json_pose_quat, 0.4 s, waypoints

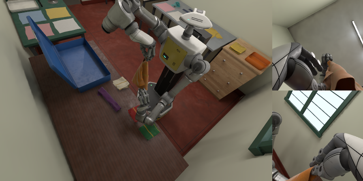R 538 97 1343, -12 23 -96, -45 85 26, 0, tips 17 43 135, 26 55 136, 7 53 136, -11 46 60. L 566 149 1111, -15 -81 57, -11 -56 -82, 27, tips 15 -29 134, 26 -72 136, 7 -72 136, -11 -44 72. Base. Camera 918 416 1776, -41 -36 -84, -80 58 14
{"right": {"position": [0.538, 0.097, 1.343], "rotation": [0.029, 0.240, -0.962, -0.129], "gripper": 0.000, "thumb": [0.017, 0.043, 0.135], "index": [0.026, 0.055, 0.136], "middle": [0.007, 0.053, 0.136], "ring": [-0.011, 0.046, 0.060]}, "left": {"position": [0.566, 0.149, 1.111], "rotation": [0.083, -0.043, -0.460, 0.883], "gripper": 0.027, "thumb": [0.015, -0.029, 0.134], "index": [0.026, -0.072, 0.136], "middle": [0.007, -0.072, 0.136], "ring": [-0.011, -0.044, 0.072]}, "base": [0.000, 0.000, 0.000]}

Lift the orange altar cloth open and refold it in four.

{"right": {"thumb": [0.019, 0.060, 0.129], "index": [0.023, 0.045, 0.133], "middle": [0.006, 0.045, 0.132]}, "left": {"position": [0.556, 0.139, 1.116], "rotation": [0.084, -0.043, -0.462, 0.882], "ring": [-0.011, -0.044, 0.071]}}
